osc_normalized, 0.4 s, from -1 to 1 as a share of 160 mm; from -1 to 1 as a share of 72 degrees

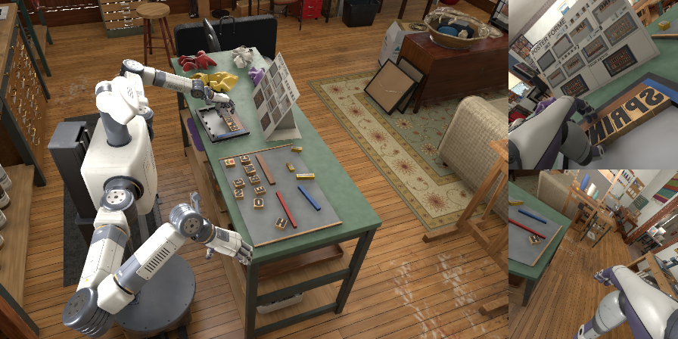R 402 -381 269, 0 0 -100, 100 0 0, 96, tips 15 -12 123, 21 106 124, 4 106 125, -13 107 122, -28 104 102. L 415 651 33, 19 4 -98, -93 -31 -20, 47, tips 15 -16 124, 24 -78 125, 7 -78 125, -10 -41 61, -22 -41 55. Base. Camera 403 -1016 1249, 7 71 -70, 100 -7 3

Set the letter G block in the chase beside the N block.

[0.000, 0.000, 0.000, 0.000, 0.000, 0.000, -1.00, 0.000, 0.000, 0.000, 0.000, 0.000, 0.000, 0.000, 0.000, 0.000, 0.000, 0.000, 0.000, 0.000, 0.000, 0.000, 0.021, -0.059, 0.196, 0.000, 0.000, 0.000, 0.02, 0.000, 0.000, 0.000, 0.001, -0.010, 0.000, 0.000, 0.000, 0.000, 0.000, -0.001, 0.013, -0.001, 0.000, 0.009, 0.000, 0.000, 0.000]
